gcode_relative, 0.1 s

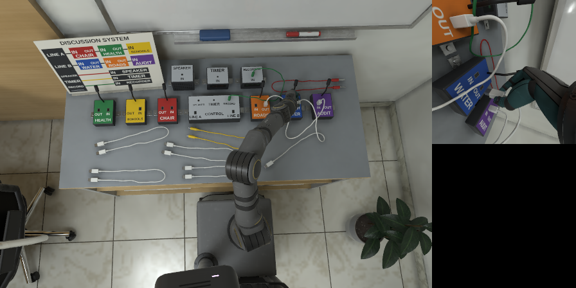R 561 -237 94, -2 -65 -76, 100 -2 0, 5, tips 13 26 104, 13 50 106, 6 38 53. Base. Camera 113 136 1280, 23 -2 -97, -4 -100 2

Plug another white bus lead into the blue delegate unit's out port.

G91 G1 X0.8 Y-1.0 Z-3.2 A-0.4 B0.2 C-0.1 S0.0
